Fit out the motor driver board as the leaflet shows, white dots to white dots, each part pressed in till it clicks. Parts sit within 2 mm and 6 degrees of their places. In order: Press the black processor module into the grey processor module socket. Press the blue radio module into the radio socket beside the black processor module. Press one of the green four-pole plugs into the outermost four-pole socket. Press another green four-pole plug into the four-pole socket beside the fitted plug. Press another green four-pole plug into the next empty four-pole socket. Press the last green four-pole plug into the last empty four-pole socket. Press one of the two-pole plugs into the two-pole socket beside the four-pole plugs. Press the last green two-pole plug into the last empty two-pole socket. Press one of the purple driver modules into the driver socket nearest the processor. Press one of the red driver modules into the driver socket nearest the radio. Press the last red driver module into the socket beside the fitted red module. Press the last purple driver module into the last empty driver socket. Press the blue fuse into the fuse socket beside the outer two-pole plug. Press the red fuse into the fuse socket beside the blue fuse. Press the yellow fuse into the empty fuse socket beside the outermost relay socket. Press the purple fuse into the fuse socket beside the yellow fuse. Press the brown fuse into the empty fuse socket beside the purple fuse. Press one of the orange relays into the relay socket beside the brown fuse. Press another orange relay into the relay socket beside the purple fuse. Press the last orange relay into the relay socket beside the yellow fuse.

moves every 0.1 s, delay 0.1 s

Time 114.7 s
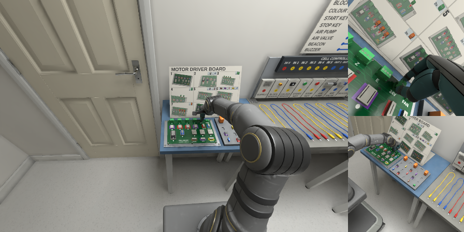C542 R537628384500600501502499600002t513529604i513550605m506538553e545555284

hold
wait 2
R500504501
R500501500t505529486i506471484
R500500500t502511496i502489496
Rt500499500i500501500
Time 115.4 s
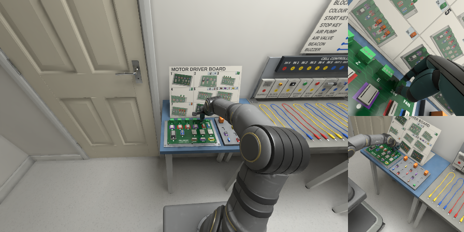C542 R537629384500600501502499600002t513529604i513549605m506538553e545555284

Rt500499500i500501500
Rt500498500i500501500
Rt500498500i500501500
R500500501t500495500i500505500m500500501
Rt500495500i499505499m500500502
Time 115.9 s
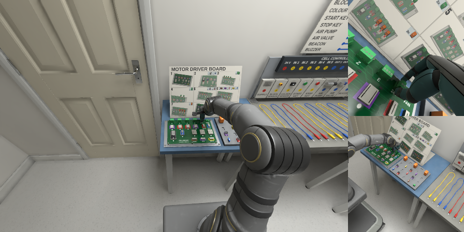C542 R539628387500600501501499600007t513526604i513553606m506538553e547554287

Rt500497500m500499503
R501497500i499501500m500500505
R500492500m499500505
R503485499500503500500
R507479497500508500500
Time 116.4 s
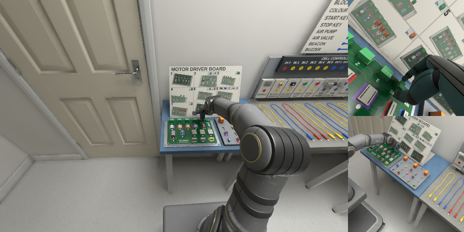C542 R539626387500600500502500600013t513522604i512557605m505538559e547554287

R516476494500514500500m500500502
R525475490500518500500
R534478486500521500500
R539482483500522500500m500500501
R542487482500523500500
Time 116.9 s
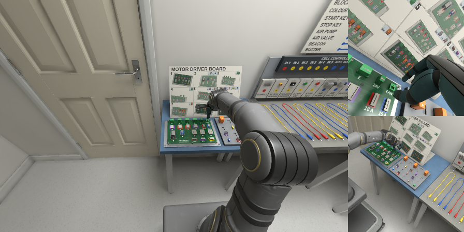C542 R548618384500600501523499597013t513522604i512557605m505537561e544552282

R544490481499523500500
R545493482499523499500m500499501
R545495481499523499500
R544496481500523499500
R544497481500523500500
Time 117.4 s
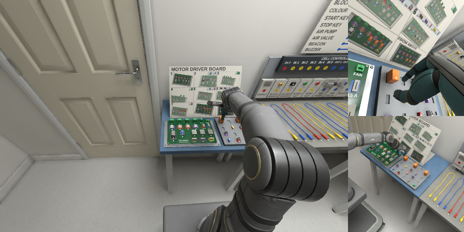C542 R566614376500600500554500584012t513522604i512557605m505536562e543550277

R545498481500523500500
R545499482500523500500
R545500482500523500500
R544501482500523500500
R544503481500523500500
